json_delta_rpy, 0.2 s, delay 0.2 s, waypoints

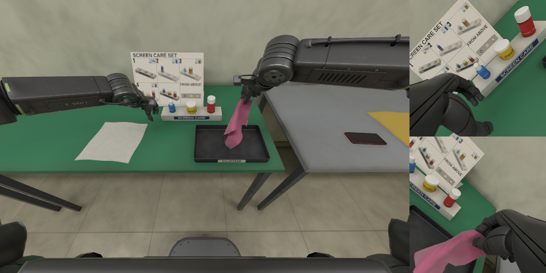R 535 -144 248, 0 -1 -100, 100 -2 0, 0, tips 13 49 101, 20 58 105, 6 58 104, -8 36 47, -18 35 43. L 589 221 151, 0 0 -100, -100 7 0, 34, tips 13 -16 105, 20 -63 105, 6 -62 105, -8 -34 56, -18 -32 50. Base. Head 0 49. Camera 132 0 535, 66 0 -75, 0 -100 0

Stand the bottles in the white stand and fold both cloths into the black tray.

{"right": {"position": {"x": 11.1, "y": 39.9, "z": 61.7}, "rotation": {"roll": 0.0, "pitch": -0.4, "yaw": 4.0}, "thumb": {"thumb_x": 0.9, "thumb_y": 6.0, "thumb_z": -4.4}, "index": {"index_x": -0.8, "index_y": -7.0, "index_z": -1.9}, "middle": {"middle_x": -0.2, "middle_y": -4.6, "middle_z": -1.6}, "ring": {"ring_x": -0.1, "ring_y": 0.2, "ring_z": -0.1}, "little": {"little_x": 0.3, "little_y": 0.0, "little_z": 0.1}}, "left": {"position": {"x": -0.1, "y": -0.3, "z": 0.3}, "rotation": {"roll": -0.1, "pitch": 0.0, "yaw": 0.0}, "thumb": {"thumb_x": 0.1, "thumb_y": 0.0, "thumb_z": 0.0}, "index": {"index_x": -0.2, "index_y": 0.3, "index_z": 0.1}, "middle": {"middle_x": 0.0, "middle_y": -0.1, "middle_z": 0.0}, "ring": {"ring_x": -0.8, "ring_y": -0.1, "ring_z": 0.2}, "little": {"little_x": 0.4, "little_y": -0.6, "little_z": -1.6}}, "base": {"forward": 0.0, "left": -0.7, "turn_left": 0.0}}
